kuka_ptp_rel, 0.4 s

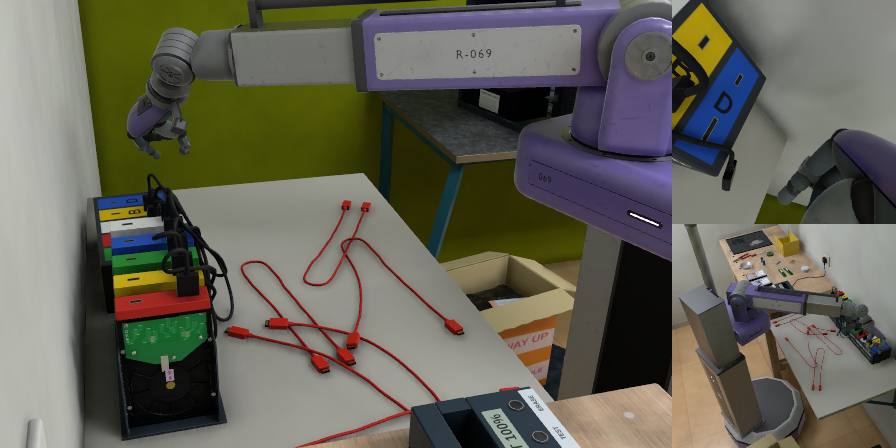R joints 51 83 159 -31 -55 -12, 427 -618 141, -55 -31 -78, 70 -67 -23, 17, tips 15 22 122, 15 73 122, 7 36 86, -9 31 78, -19 32 71. Torso joints 705. Base. Camera 912 567 604, -52 -74 -43, -82 57 2

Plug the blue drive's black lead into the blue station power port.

PTP_REL {A1 0.93, A2 -0.52, A3 16.2, A4 9.37, A5 1.08, A6 -14.36}
GRIP(17.6)
